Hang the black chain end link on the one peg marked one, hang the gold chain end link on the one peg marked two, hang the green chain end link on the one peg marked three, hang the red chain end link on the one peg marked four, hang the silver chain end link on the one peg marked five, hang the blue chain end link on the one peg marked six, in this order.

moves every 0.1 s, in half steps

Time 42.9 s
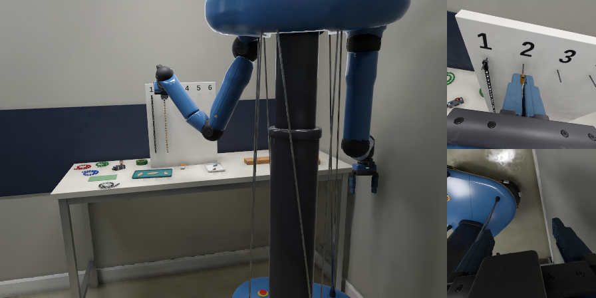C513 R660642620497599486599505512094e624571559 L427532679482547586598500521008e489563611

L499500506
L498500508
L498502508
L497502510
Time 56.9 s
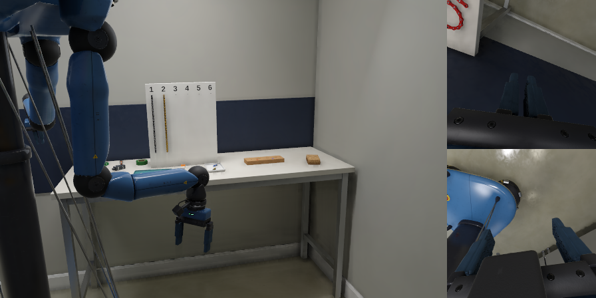C513 R474642503490599489592505461094e412571469 L263588682492596525408503460014e312547603

L543502509494522499500
L574508519490536497500
L597510522486550497500
L611508521486556497500
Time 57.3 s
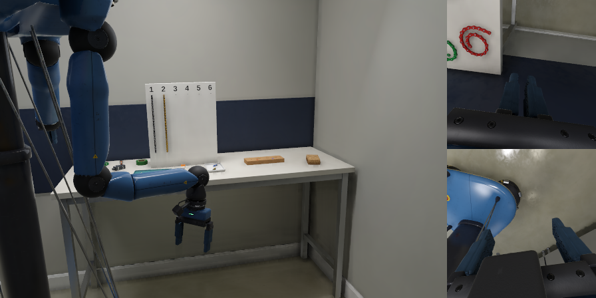C513 R474642503490599489592505461094e413571468 L280590686500598518400502491014e317548606

L616504521488558496500
L616504521490560493500
L615504523492560494500
L615508523495560493500
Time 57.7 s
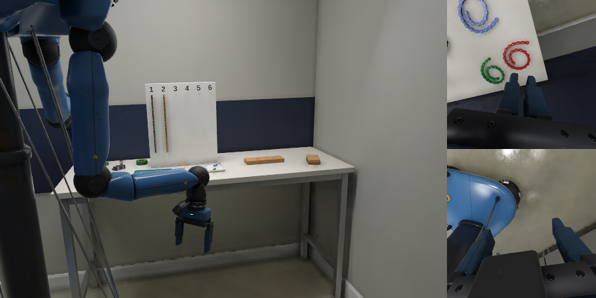C513 R474642503490599489592505461094e413571468 L303591690509599509405506530014e325546611

L613516522497560494500
L608530519497558496500
L597546518500556500500
L570570512502550510500
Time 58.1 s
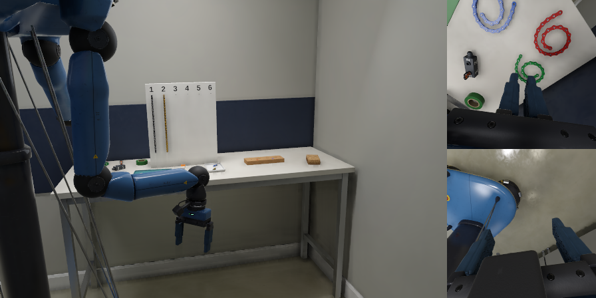C513 R474642503490599489592505461094e413571468 L329600695513599501431508572014e334545615

L544586507501546519500
L519574503501534519500
L504550500502522517500
L498524499502512510500
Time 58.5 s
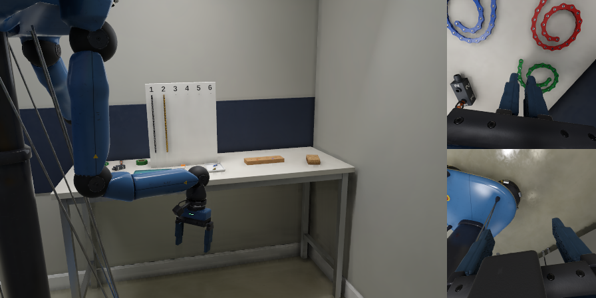C513 R474642503490599489592505461094e413571468 L333614696500600500450500586014e340544617

hold
hold
hold
L494516494500498500500
